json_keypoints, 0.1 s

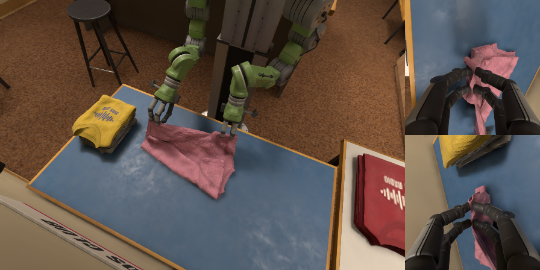R 483 -173 947, 68 -12 -72, -71 12 -69, 0, tips 18 -8 145, 18 7 144, -18 7 144, -18 -9 145. L 405 107 921, 37 7 -93, 91 16 38, 1, tips 19 9 145, 18 -7 144, -18 -8 144, -18 7 144. Base. Camera 861 155 1615, -50 -17 -85, -41 91 6
{"right": {"points": [401.4, -158.6, 1033.1, 490.4, -173.9, 953.5, 476.2, -171.6, 939.6], "thumb": [18.1, -8.2, 144.8], "index": [18.4, 7.0, 143.8], "middle": [-18.4, 7.0, 143.9], "ring": [-18.4, -8.8, 144.5]}, "left": {"points": [360.7, 98.4, 1032.0, 414.4, 108.2, 924.6, 395.6, 104.9, 916.9], "thumb": [18.7, 9.4, 144.6], "index": [18.4, -7.2, 144.0], "middle": [-18.4, -8.1, 144.4], "ring": [-18.4, 7.5, 144.4]}, "base": [0.0, 0.0, 0.000]}

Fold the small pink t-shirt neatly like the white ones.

{"right": {"points": [400.7, -158.2, 1032.8, 489.8, -173.6, 953.3, 475.6, -171.2, 939.4], "thumb": [18.6, 13.8, 132.5], "index": [18.4, -22.9, 124.8], "middle": [-18.4, -23.9, 124.0], "ring": [-18.4, 23.1, 124.4]}, "left": {"points": [363.4, 99.3, 1032.3, 416.0, 108.3, 924.4, 397.4, 105.2, 917.0], "thumb": [18.4, -12.6, 132.4], "index": [18.4, 23.4, 124.1], "middle": [-18.4, 23.6, 124.5], "ring": [-18.4, -24.4, 124.2]}, "base": [-0.2, -0.1, 0.000]}
